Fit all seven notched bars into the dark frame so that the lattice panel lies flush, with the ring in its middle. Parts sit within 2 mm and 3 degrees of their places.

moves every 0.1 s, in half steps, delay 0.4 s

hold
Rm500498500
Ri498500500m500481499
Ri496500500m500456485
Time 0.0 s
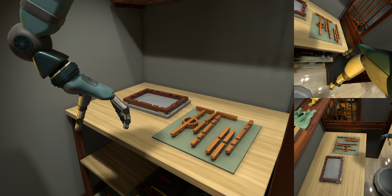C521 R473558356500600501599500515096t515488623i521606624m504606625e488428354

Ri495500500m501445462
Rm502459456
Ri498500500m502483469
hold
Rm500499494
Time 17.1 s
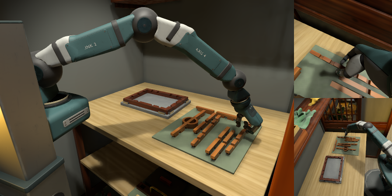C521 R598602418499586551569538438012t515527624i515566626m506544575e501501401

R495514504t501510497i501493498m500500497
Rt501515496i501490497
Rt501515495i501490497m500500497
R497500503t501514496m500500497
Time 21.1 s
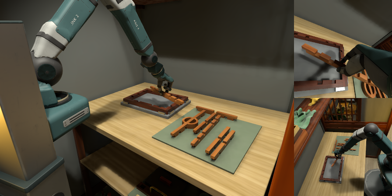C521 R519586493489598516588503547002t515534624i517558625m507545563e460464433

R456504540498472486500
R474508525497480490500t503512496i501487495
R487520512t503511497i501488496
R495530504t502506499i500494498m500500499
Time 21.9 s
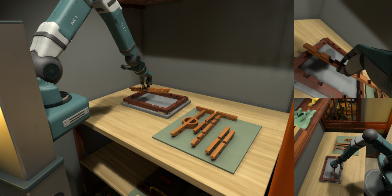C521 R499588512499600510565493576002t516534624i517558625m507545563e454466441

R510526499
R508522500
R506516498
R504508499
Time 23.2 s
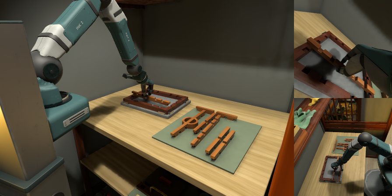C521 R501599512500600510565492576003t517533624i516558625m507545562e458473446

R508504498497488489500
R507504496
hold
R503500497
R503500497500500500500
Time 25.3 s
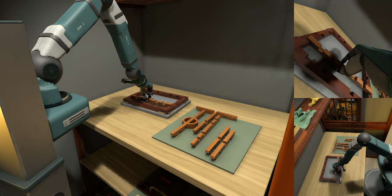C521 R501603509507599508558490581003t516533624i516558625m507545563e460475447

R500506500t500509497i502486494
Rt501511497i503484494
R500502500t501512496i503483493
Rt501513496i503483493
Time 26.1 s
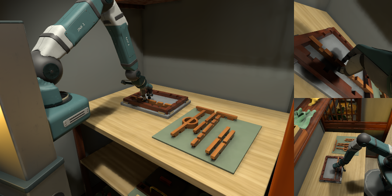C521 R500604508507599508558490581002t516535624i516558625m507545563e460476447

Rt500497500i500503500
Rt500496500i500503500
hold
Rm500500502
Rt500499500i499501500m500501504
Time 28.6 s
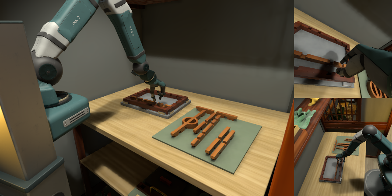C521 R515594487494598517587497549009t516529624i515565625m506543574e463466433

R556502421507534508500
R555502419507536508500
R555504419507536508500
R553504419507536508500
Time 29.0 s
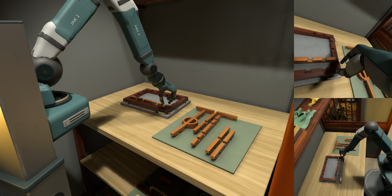C521 R526593472490597524597504523010t516529624i515565625m506543574e468465425

R551504420509536508500
R552504422509536508500
R550506424509534508500
R549508425509534508500
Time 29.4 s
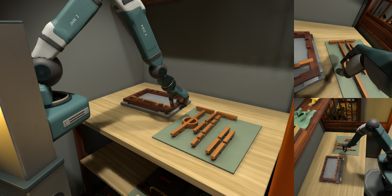C521 R538594456491594532599510498010t515529624i515565625m506543574e473466418

R545508428511536507500
R543506433512536507500i500501500
R537508441512534507500
R531508449512532505500
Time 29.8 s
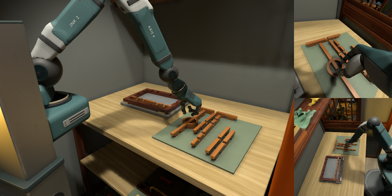C521 R550595439495591541594519470010t515528624i515565625m506543574e479469410

R520508463509526503500
R510506478507518504500
R503504491505510503500
hold
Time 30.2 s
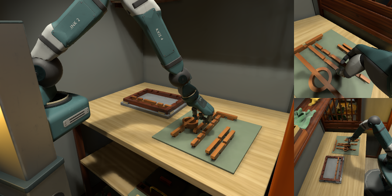C521 R558596428501588548583526451010t515529624i516565625m506543574e482471405

R501500498
R501500498500500500500
hold
hold
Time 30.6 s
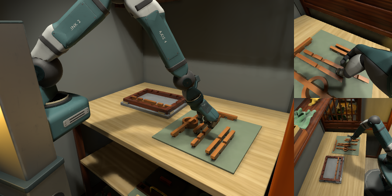C521 R561598423506585553574532441011t515529624i516565625m506543574e484473403

hold
R500520500
R500540500
R500546500
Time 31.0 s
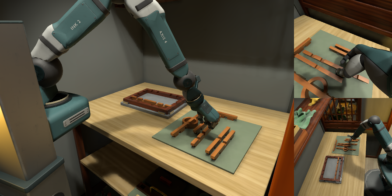C521 R561598423506585553574532441011t515529624i516565625m506543574e484473403

R500538500
R500526500
R500518500
hold
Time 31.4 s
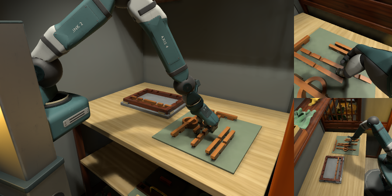C521 R561604423506585553574532441011t515529624i516565625m506543574e487477404

R498508501i499502501
Rt500502500i499501501
R496508501t500507498i500496499m500500499
Rt501514496i501490497m500500497
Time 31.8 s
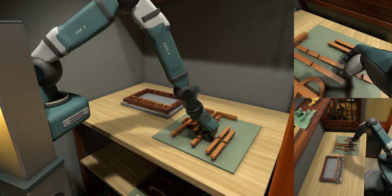C521 R561607422507585553574531441009t515529624i516563625m506543574e489480404

Rt501514496i501490496
R497504503t500507499i500496499m500500497
Rt501510497i501492497m500500497
Rt501512496i501490497m500500497
R497500503t502513496i502489497m500500497
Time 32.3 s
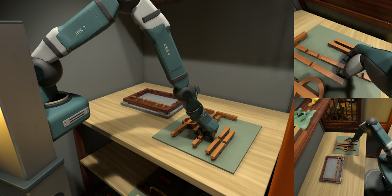C521 R561608422507585553574531441003t516533623i516559624m506543573e490480404

R497492503t501513496m500500497
R498480501i502488496m500500497
R500464500t500507498i501492497m500500497
R500454500t500502500i500495499m500500497
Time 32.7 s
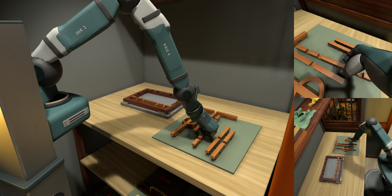C521 R561608422506585553574531441002t515534623i516559623m506543569e490480404

R500452500m500501498
R501462502
Rt500506498i501494498m500501499
R501496502
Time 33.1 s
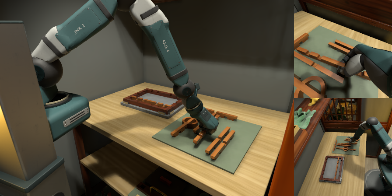C521 R561603423506585553574532441001t516535623i516560624m506544565e486475403

hold
hold
R490490522502500499500
R480482546504498501500
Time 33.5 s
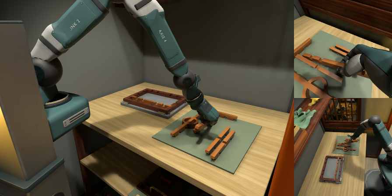C521 R561597423506585553574532441003t515534624i516559625m506544563e483472403

R469474570507498502500
R465472584509496502500
R465474586504486499500
R468476583496474495500t500507499i501492498
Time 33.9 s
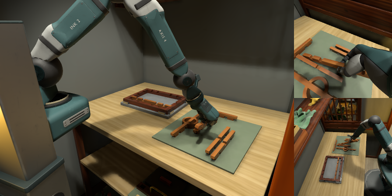C521 R560595426506584554574532441003t515534624i516559625m506545563e482471405

R469478578494468493500t501509498i502491497
R469478578491466492500t501506499i501494499
R470478580491466492500i501494498
R468476581493466492500
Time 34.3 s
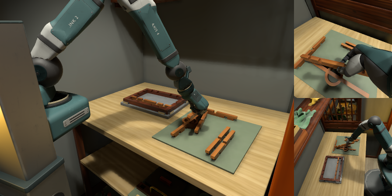C521 R553590440503582557577534446002t515534623i516559625m506545563e477468410

R468476583493466490500
R466478583493466490500t500507498
R466478583493466492500t500506498
R466478583493466492500t501507498i501492498
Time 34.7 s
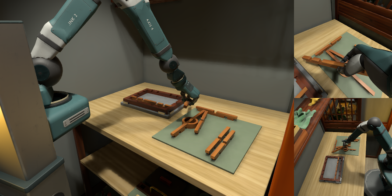C521 R547586456494585552590527465002t515535624i516560625m506545562e472465415

R465476584493466490500t501509497i501491497
R465476584495466489500t501507498i501492498
R465478584495466489500i501493498
R466480583495466489500
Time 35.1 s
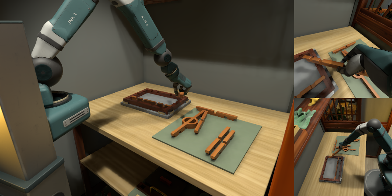C521 R540581472488589544597519488002t515534624i516559625m506545562e467463421

R464480582494466487500t500506498
R464480582494466487500
R465480579494468487500
R467482577494468487500
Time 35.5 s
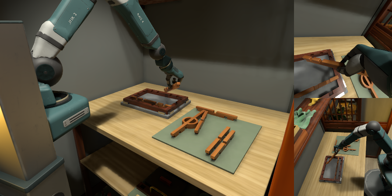C521 R533576489485592536599511512002t515535624i516559625m506545562e463463426

R466484575494468487500t501506499i501494498
R465484573493468485500
R469484570495468485500
R470488561495470485500
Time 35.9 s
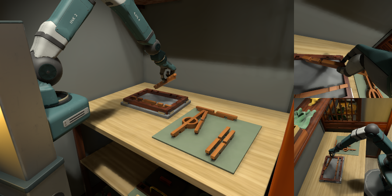C521 R526572506486595527593503536002t515534624i516559625m506545562e460464432

R480494537497482490500
R492498515
hold
hold
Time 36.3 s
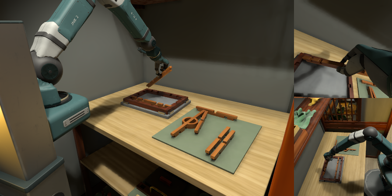C521 R520569520491598520582496557002t515534624i516559625m506545562e457466437

hold
hold
R491498519496488493500
R484496536493476485500
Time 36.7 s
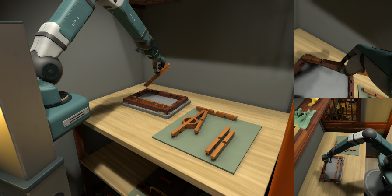C521 R518568525494598518577493563002t515534624i516559625m506545562e457467439

R485498534493476485500
R491504517494482487500
R496518507498490492500
R497530503
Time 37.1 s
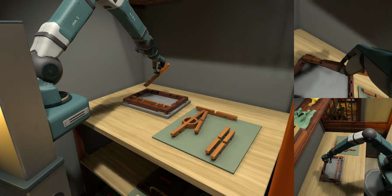C521 R517568527495599517575492566002t515534624i516559625m506545562e456467440

R498530501
R501524498
R511522495499500498500
R521528492497498497500
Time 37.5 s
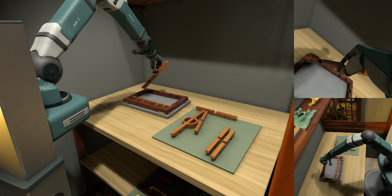C521 R515571531503599512564489576002t515534624i516559625m506545562e456470443

R526534488496498495500
R526536488496496495500
R522536491496496495500
R522536491498498494500
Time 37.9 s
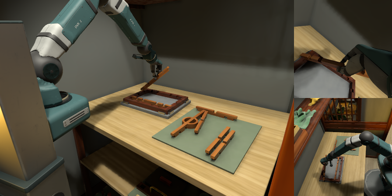C521 R516575531503599512564489576002t515534624i516559625m506545562e458471445

R521538494498498494500
R519538494496496495500
R516542497496496495500
R514542498
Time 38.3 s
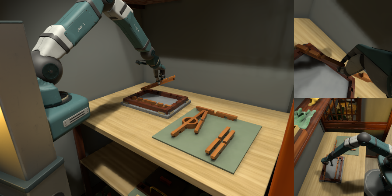C521 R521584528507599509562489578002t515534624i516559625m506545562e463477447

R512540498499498496500
R510534499499498496500
R506522500499498498500
R504510501
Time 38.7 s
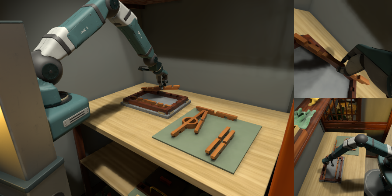C521 R525591528510599507560488579002t515534624i516559625m506545562e465482449

hold
hold
R500500500
hold
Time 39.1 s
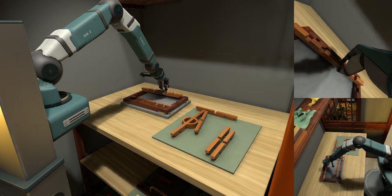C521 R527599528512599507558488580002t515534624i516559625m506545562e468487451

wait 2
R504502499502504501500
R506502500507508504500
R508504498
R505502496
R505502496500500500500
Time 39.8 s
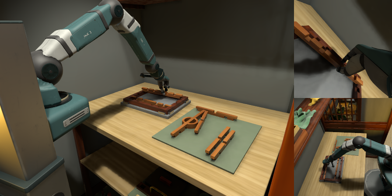C521 R528599528512599507559487580002t515534624i516559625m506545562e468487451

hold
R503500497500500500500
hold
R501502498
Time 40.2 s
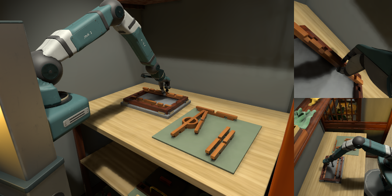C521 R529600527511599509562486578003t515534624i516559625m506545562e469488451

R499504498
R497508497
R494512493t501506498
R491510492
